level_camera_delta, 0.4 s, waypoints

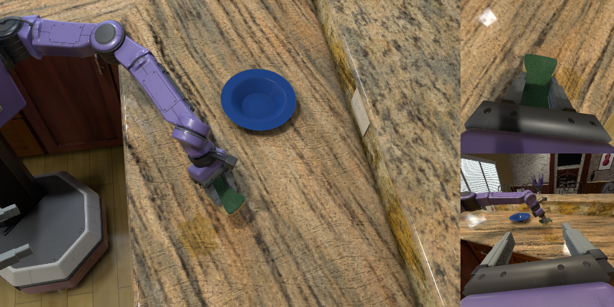R -410 949 350, 88 7 48, 48 -13 -87, 94. L 14 1130 521, 38 85 -36, -69 0 -72, 44. Camera 1230, 2 87 49, 100 -3 0

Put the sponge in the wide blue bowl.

R500500501 L512500540500500500498
